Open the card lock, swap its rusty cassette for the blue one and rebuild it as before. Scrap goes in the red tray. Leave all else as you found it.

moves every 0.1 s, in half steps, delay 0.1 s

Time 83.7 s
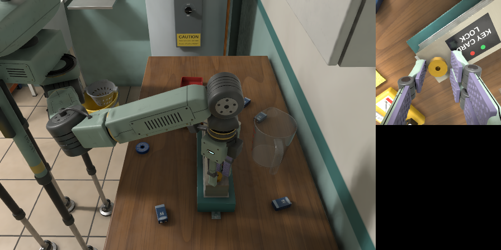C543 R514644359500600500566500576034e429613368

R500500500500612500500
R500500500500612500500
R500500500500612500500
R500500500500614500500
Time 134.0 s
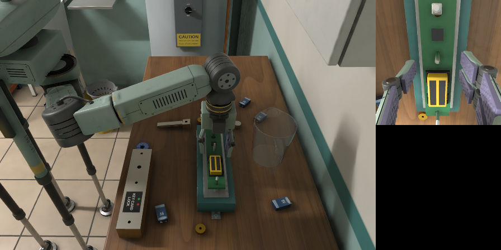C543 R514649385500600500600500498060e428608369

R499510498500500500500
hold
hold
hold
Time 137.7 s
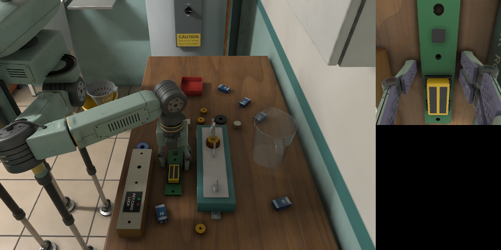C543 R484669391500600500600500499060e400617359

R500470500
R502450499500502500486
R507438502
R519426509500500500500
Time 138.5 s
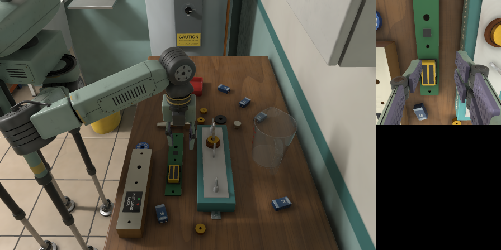C543 R491645393500600500600500498046e408606364

R576438529
R578468530
R576502531
R557530522
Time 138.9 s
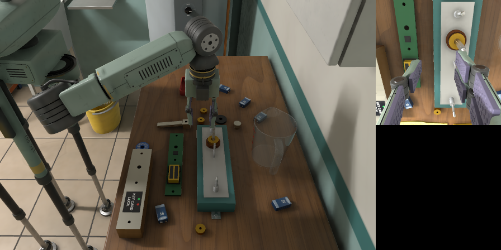C543 R506631399500600500600500498046e425599373

R531548511
R509554501
R500554500
R500554500
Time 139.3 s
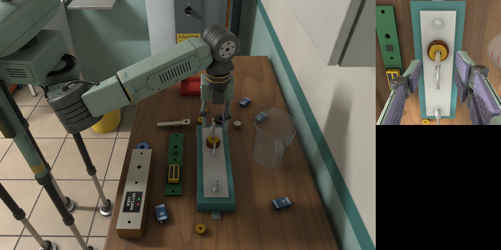C543 R514640402500600500600500499046e432603375

R500556500
R499548498
R499536498500498500500
R500522500500498500479
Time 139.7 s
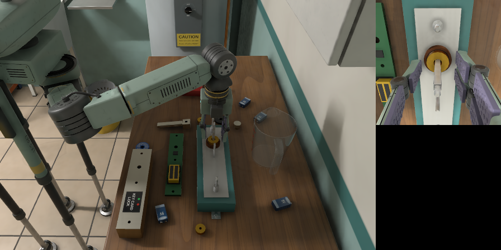C543 R514651402500600500600500498046e431608372

R500510500500500500500
hold
hold
hold
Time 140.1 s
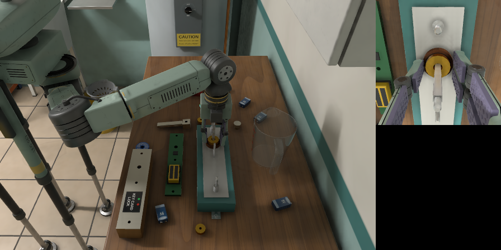C543 R514654402500600500600500499036e431609371

hold
hold
hold
R500480500500500500490e497484505
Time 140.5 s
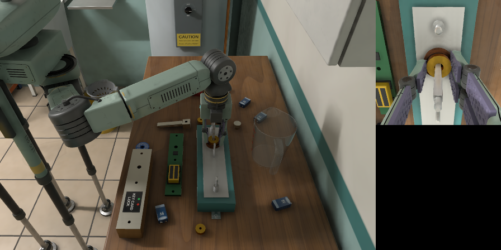C543 R514654402500600500600500499031e431609371

R500460500
R501446502
R501442502
R502438499
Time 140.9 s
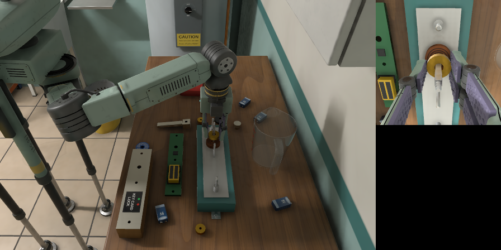C543 R514647402500600500600500499031e431605373

R500436500
R499440498
R500450492
R501476470
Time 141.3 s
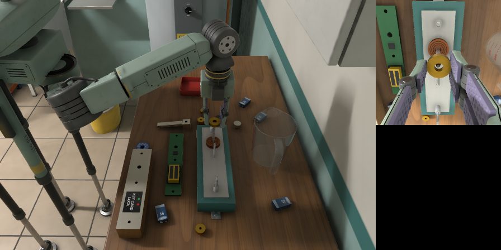C543 R514634402500600500600500499031e432600376

R501504443
R500530418
R500550410
R499566415
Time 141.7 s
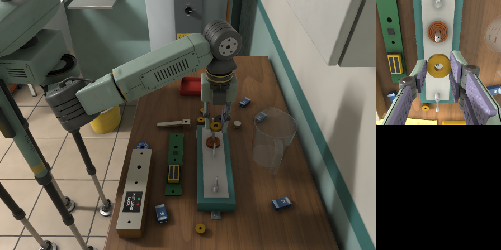C543 R514633391500600500600500499031e430601375

R498576425
R500576446
R501570468
R500554487
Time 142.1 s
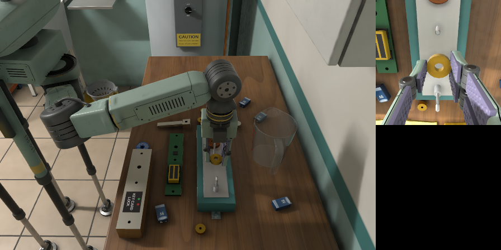C543 R514649376500600500600500499031e427609369

R499534496
R500514500
R500504500
hold
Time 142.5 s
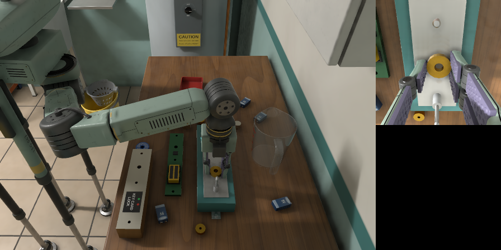C543 R514657374500600500600500499031e426613367

hold
R500500500500500500515
hold
hold
hold
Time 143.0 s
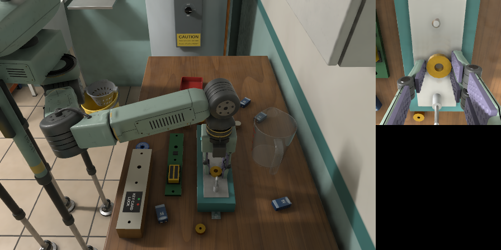C543 R514657374500600500600500499038e426613367

hold
hold
R500490500
R500472500
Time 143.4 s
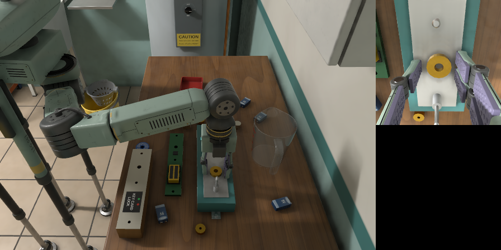C543 R514657374500600500600500499046e426613367

R500460513500500500510
R500462534
R500470563
R500482590
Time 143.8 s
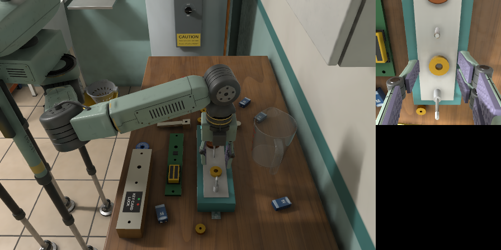C543 R514649378500600500600500499056e427610368

R501494604
R500504596
R502520573
R501536537
